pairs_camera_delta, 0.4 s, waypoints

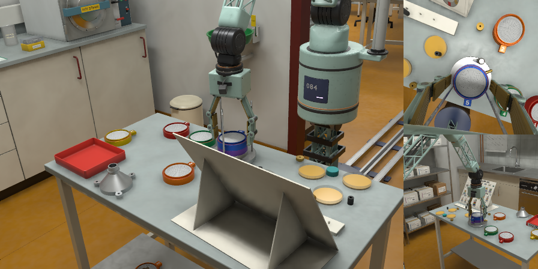R 107 7 1508, 7 90 44, -87 -16 46, 122. Base. Camera 756, -6 -90 -44

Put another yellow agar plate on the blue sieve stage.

position x=-7 y=-91 z=-44
